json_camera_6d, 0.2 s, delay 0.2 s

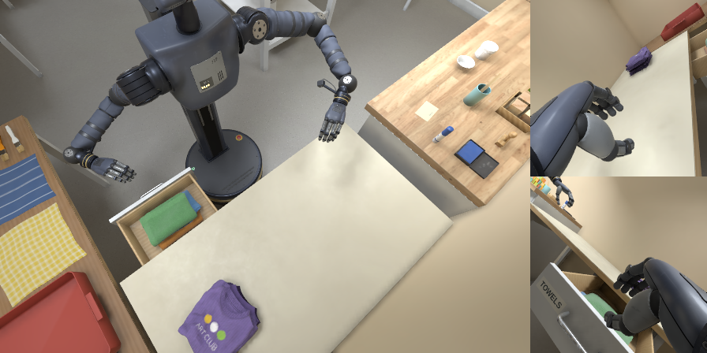R -569 -7 1064, 64 52 57, 70 -9 -71, 39, tips 15 21 124, 21 74 125, 4 76 125, -12 76 122, -28 78 109. L 240 -173 1049, -23 77 59, 32 -51 79, 47, tips 15 -16 124, 21 -78 126, 4 -77 126, -13 -78 122, -28 -80 109. Base. Camera 1839, 2 -38 -92
{"right": {"position": [-0.569, -0.007, 1.064], "rotation": [0.318, -0.849, 0.422, 0.702, -0.087, -0.706], "gripper": 0.039, "thumb": [0.015, 0.021, 0.124], "index": [0.021, 0.074, 0.125], "middle": [0.004, 0.076, 0.125], "ring": [-0.012, 0.076, 0.122], "little": [-0.028, 0.078, 0.109]}, "left": {"position": [0.240, -0.173, 1.049], "rotation": [-0.919, -0.370, 0.135, 0.324, -0.513, 0.795], "gripper": 0.047, "thumb": [0.015, -0.016, 0.124], "index": [0.021, -0.078, 0.126], "middle": [0.004, -0.077, 0.126], "ring": [-0.013, -0.078, 0.122], "little": [-0.028, -0.080, 0.109]}, "base": [0.000, 0.000, 0.000]}

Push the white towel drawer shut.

{"right": {"position": [-0.570, -0.012, 1.095], "rotation": [0.482, -0.785, 0.389, 0.577, -0.049, -0.815], "gripper": 0.042, "thumb": [0.015, 0.018, 0.124], "index": [0.021, 0.074, 0.125], "middle": [0.004, 0.075, 0.125], "ring": [-0.013, 0.076, 0.122], "little": [-0.028, 0.078, 0.109]}, "left": {"position": [0.240, -0.173, 1.049], "rotation": [-0.919, -0.370, 0.135, 0.324, -0.513, 0.795], "gripper": 0.047, "thumb": [0.015, -0.016, 0.125], "index": [0.021, -0.077, 0.126], "middle": [0.004, -0.077, 0.126], "ring": [-0.013, -0.078, 0.121], "little": [-0.027, -0.079, 0.109]}, "base": [0.000, 0.000, 0.000]}
